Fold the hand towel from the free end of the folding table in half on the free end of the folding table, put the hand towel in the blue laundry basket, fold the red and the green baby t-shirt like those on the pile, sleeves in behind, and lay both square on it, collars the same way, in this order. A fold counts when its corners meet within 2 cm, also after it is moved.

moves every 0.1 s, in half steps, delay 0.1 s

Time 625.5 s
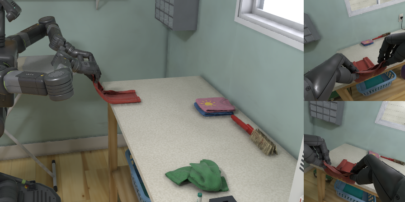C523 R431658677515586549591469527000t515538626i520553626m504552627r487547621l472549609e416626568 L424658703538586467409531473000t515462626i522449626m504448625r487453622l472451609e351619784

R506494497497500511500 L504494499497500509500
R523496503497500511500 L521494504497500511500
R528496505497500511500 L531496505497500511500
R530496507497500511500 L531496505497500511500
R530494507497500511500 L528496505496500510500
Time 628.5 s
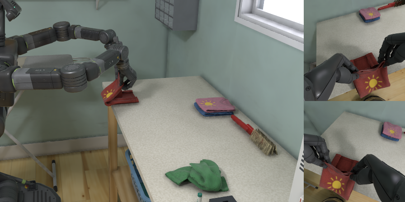C523 R468669685457585531589535527000t514538626i520553626m504552627r487547621l472549609e425629597 L461669711481585451410464473000t514462626i522450626m504448625r487453622l472451609e377624764

R510508501497502506500 L510508504
L503502500
R499498499
hold
hold
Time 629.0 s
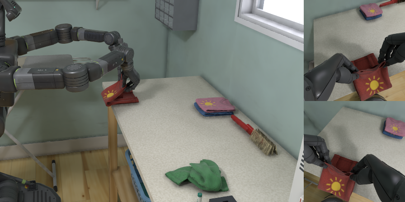C523 R470671686454583531588539526000t514538626i520553626m504552627r487547621l472549609e425629599 L463671712478584450412461474000t514462626i522450626m504448625r487453622l472451609e378625762

hold
R504506501499498501500 L504506501500500503500
R510512504499498504500 L511512503499500504500
R513518504 L514518503497500506500
R513518504499500504500 L513518504499500504500
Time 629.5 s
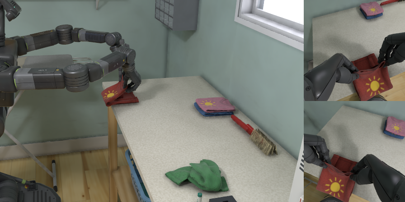C523 R472673686452583530587541526000t514538626i520553626m504552627r487547621l472549609e426631602 L465673712476583449413459474000t514462626i522450626m504448625r487453622l472451609e381627760

R514516503499502504500 L513518504499500504500
R514516506499502504500 L514516503499500504500
R516518504499500504500 L516518504499500504500
R514518503499500504500 L514516503500500503500
R511514503500500503500 L510514504500500503500
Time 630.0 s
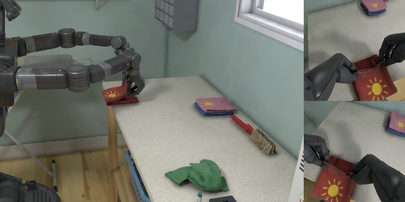C523 R477678687449581529586545525000t514538626i520553626m504552627r487547621l472549609e426634609 L469679713473581448414455475000t514462626i522450626m504448625r487453622l472451609e384630754

R507510501500500503500 L507512501500500503500
R507510501500500503500 L506510503499498504500
R506512503499500504500 L507510501
R506512503 L509512503500500503500
R506510503499500501500 L507512501500500503500
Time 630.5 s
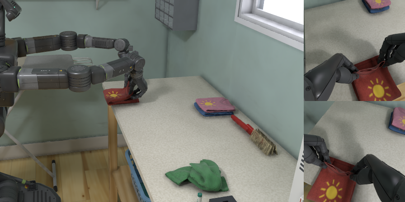C523 R479682688446580528584548525000t514538626i520553626m504552627r487547621l472549609e426635613 L471682714471580447416453475000t514462626i522450626m504448625r487453622l472451609e386632751

R507510501500500503500 L507512501499500504500
R507510501499500504500 L506510503
R504506501
L499500501
L497498500500500500500
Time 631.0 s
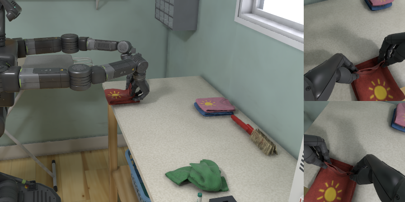C523 R481684689444578527583550525000t514538626i520553626m504552627r487547621l472549609e425636620 L473685715469579447417450475000t514462626i522450626m504448625r487453622l472451609e389634746

hold
hold
hold
hold
hold
hold
hold
hold
hold
hold
hold
hold
hold
hold
R496498499
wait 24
R499496499i500486495r500501500l500501500 L497496500l500499500
Rt502514495i501493498m500499498r500506501l499506501 L499494499t502487495i499505498m500499499r500495500l499495500
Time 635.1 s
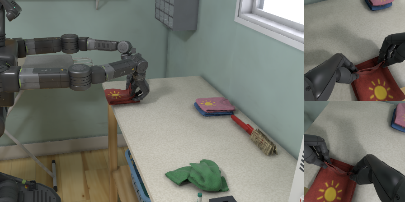C523 R481684689445579527583550525000t514538626i520553626m504552627r487547621l472549609e425636620 L473685715469579447417450475000t514462626i522450626m504448625r487453622l472451609e389635745

R497494500t501499498i501507500m500509499r500513501l499513501 L499494499t501501498i499492501m500491500r500488500l499486501
R497494500t500490499i500512500m500509498r500516501l499515501 L500496500t501510499i499485501m500489500r500486500l500484501
R500494500t500488499i499514498m500512499r501510499l501513500 L499496501t501511499i500483499m500488500r500485500l501487500
Ri500509499m500508500r500508499l501508499 L500496500i500488498r501491500l501493499
Rt500497500 Lt500503500i500495499l501496499
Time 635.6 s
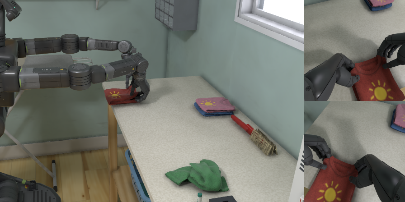C523 R482684689445579528583550525021t515529624i521565625m504564625r488563622l472566610e425636622 L474684715469579447417450475021t515471624i521436626m504435625r487436622l472434610e390634744

Ri500500501 L496496499r500499500
Ri500499500 L496496499i500501500
Ri500499500
hold
hold
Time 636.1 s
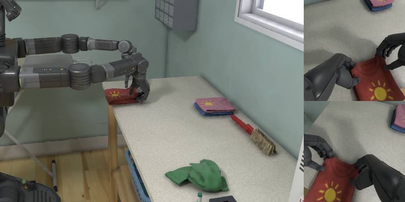C523 R482684689445579527583550525024t515527624i521566626m504567625r487567621l472569609e425636622 L474684715469579447417450475024t515473624i521434625m504433625r487433622l473431609e390634744

R503496500500500497500 L501498501501500499500
R510496501501500496500 L507496504501500496500
R511496503503500494500 L511496506501500493500
R511496503501500493500 L511496506501500493500
R511496503501500493500 L513496504503500494500
R513494501501500493500 L511496503503500494500
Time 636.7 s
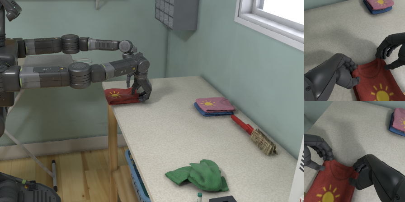C523 R485683690447580528585547525024t515527624i521566626m504567625r487567621l472569609e424636624 L477684716472580448415454475024t515473624i521434625m504433625r487433622l473431609e390634742

R511496500503500494500e497498520 L510496504501500493500
R510494501503500494500 L509494506501500493500
R506480500503500489500 L506480506503500491500
R501462499504500484500 L500462503504500487500e486476531
R499456493505500483500 L494454503505500483500
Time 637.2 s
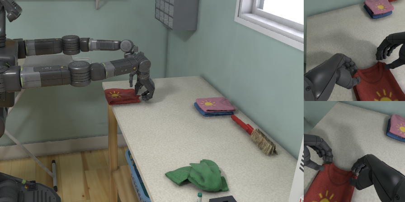C523 R489681691454583530588539526024t515527624i521566626m504567625r487567621l472569609e425634622 L481681718477583449412460474024t515473624i521434625m504433625r487433622l473431609e390632743

R494456494505500483500 L492456500504500482500
R480458492504500482500 L482460499505500480500
R466462486505500480500 L463464495505500477500
R456466482508500477500 L452464492505500477500
R452466484508500477500 L449464489505500477500e451466561
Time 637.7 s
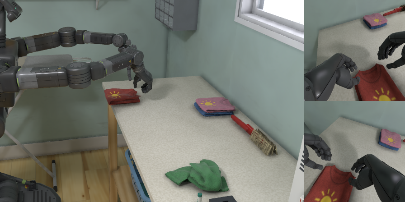C523 R486671688469589534593522528024t515527624i521566626m504567625r487567621l472569609e426629602 L477671718493589454406478472024t515473624i521434625m504433625r487433622l473431609e380625760

R452466486507500476500 L453464488505500477500
R456468485507500479500e488474444 L457468489505500480500
R470480490504500487500e493484468 L470480493504500487500
hold
R499500501
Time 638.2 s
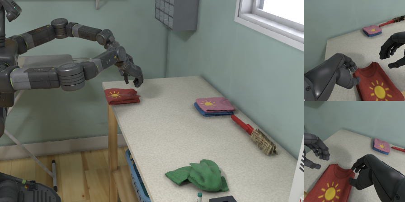C523 R477664685484590539596505528024t515527624i521566626m504567625r487567621l472569609e423625589 L468664715507591459404495471024t515473624i521434625m504433625r487433622l473431609e372619768

hold
hold
R496496499
hold
R496496499 L497496497
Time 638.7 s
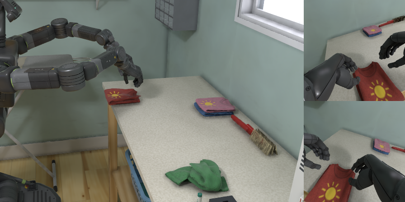C523 R477664685484591539596505528024t515527624i521566626m504567625r487567621l472569609e424625589 L468665715507591459404495471024t515473624i521434625m504433625r487433622l473431609e372619769

hold
hold
hold
R470494490503500486500t500497500i500503500m500502500r500503500l500503500 L470496490503500486500t500503500i500497500m500497500r500496500l500497500
R440492484507500473500t500492500i500509500m500508500r500508500l500509500 L442494482507500473500t500509500i500491500m500491500r500491500l500491500
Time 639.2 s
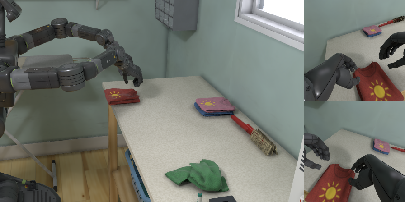C523 R476664685484591539596504528024t515527624i521566626m504567625r487567621l472569609e423625589 L468664715508591459404495471025t515473624i521434625m504433625r487433622l473431609e372619768

R422490480510500467500t500486500i500514500m500513500r500511500l501511500 L423490475510502467500t500514500i500486500m500487500r500486500l501489500
R423492481510498467500t500484500i500516500m500515500r500516500l500516500 L425490474510502467500t500517500i500484500m500484500r500485500l500484500
R426496484508498469500t500485500i500514500m500515500r500514500l500514499 L428494474508500469500t500515500i500486500m500486500r500487500l500488500
R429498484508500469500r500510500e483518458 L432496475508500469500r500491500e473518527
R429494484510500467500e484520462 L432496475510500467500l500497499e476520521
